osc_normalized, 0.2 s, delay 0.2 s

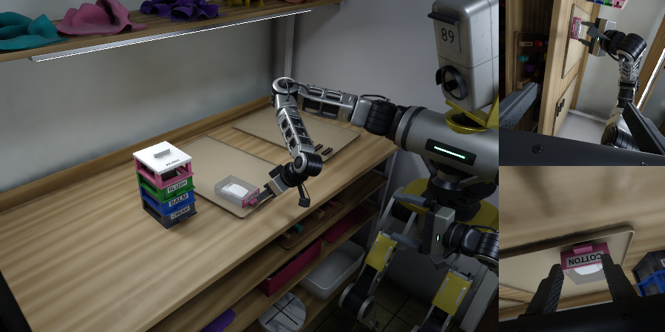R 351 -396 67, 7 -64 -76, 99 11 0, 49. L 265 -27 146, 0 -99 -17, 0 -17 99, 110. Base. Camera 1029 222 738, -59 -61 -53, -72 70 1

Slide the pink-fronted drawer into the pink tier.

[0.009, -0.055, -0.062, 0.000, 0.000, 0.000, 0.11, 0.000, 0.000, 0.000, 0.000, 0.000, 0.000, -1.00, 0.000, 0.000, 0.000]
